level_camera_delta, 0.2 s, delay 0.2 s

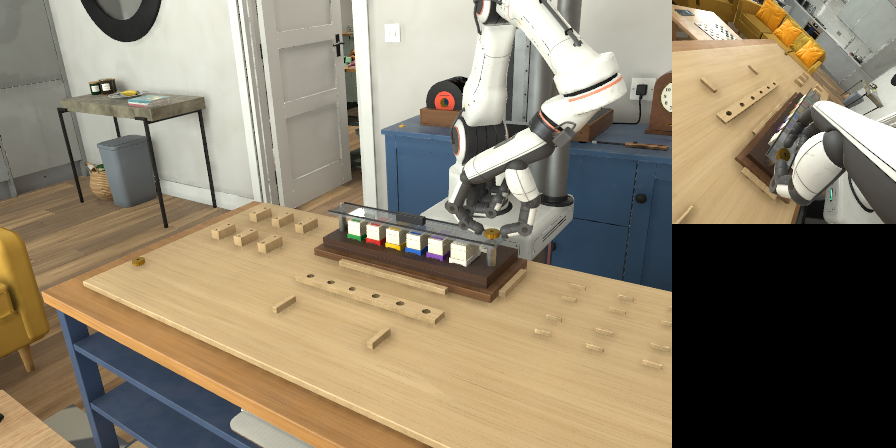R 242 413 925, 1 100 0, -88 0 48, 13, tips 25 43 155, 24 91 156, 9 61 105, -14 57 94, -30 55 85. Base. Camera 1358, -3 37 93, 100 7 0

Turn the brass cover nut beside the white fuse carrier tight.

R499499499500401500499t500500500i500500500m500500500r500500500l500500500 B500500500
